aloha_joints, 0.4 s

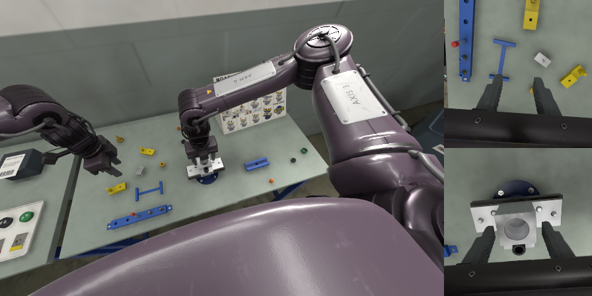R joints 100 17 -113 104 -68 5 -5, 422 -35 137, 0 0 -100, 0 -100 0, 65. L joints 116 54 -124 110 -73 10 59, 452 273 191, 0 0 -100, 99 12 0, 42. Torso joints 800. Base. Camera 123 -19 677, 52 -16 -84, -30 -96 0
[2.026, 0.948, -2.165, 1.915, -1.280, 0.170, 1.033, 0.38, 1.751, 0.303, -1.974, 1.807, -1.193, 0.081, -0.084, 0.59, 0.800, 0.000, 0.000, 0.000]

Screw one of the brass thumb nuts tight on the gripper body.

[1.811, 0.736, -2.139, 1.731, -1.135, 0.106, 1.278, 0.36, 1.874, 0.552, -1.981, 1.962, -1.245, 0.145, -0.097, 0.59, 0.800, 0.000, 0.000, 0.000]
